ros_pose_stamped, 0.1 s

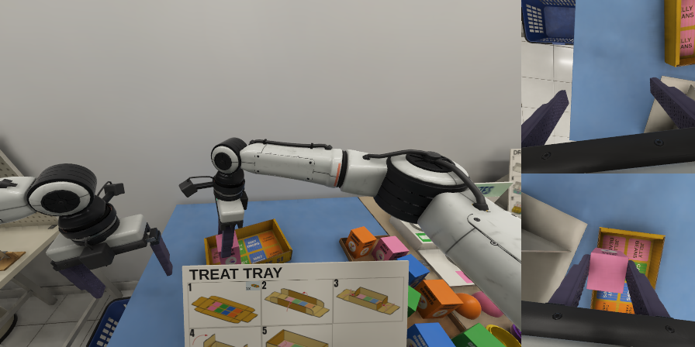R 454 100 966, -6 15 -99, 95 32 -1, 54. L 362 286 962, 0 0 -100, 34 -94 0, 128. Base. Camera 159 1 1379, 84 0 -54, 0 -100 0
right_pose: {position: {x: 0.4544, y: 0.0997, z: 0.9663}, orientation: {x: -0.581, y: -0.809, z: -0.044, w: 0.071}}
right_gripper: {position: 0.0537}
left_pose: {position: {x: 0.3622, y: 0.2863, z: 0.9624}, orientation: {x: 0.985, y: 0.172, z: 0.001, w: 0.001}}
left_gripper: {position: 0.1277}
base: {forward: 0.0000, left: 0.0000, turn_left: 0.000}

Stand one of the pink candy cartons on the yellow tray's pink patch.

right_pose: {position: {x: 0.4553, y: 0.1266, z: 0.9653}, orientation: {x: -0.573, y: -0.815, z: -0.048, w: 0.070}}
right_gripper: {position: 0.0479}
left_pose: {position: {x: 0.3620, y: 0.2861, z: 0.9624}, orientation: {x: 0.985, y: 0.172, z: 0.001, w: 0.001}}
base: {forward: 0.0000, left: -0.0001, turn_left: -0.001}
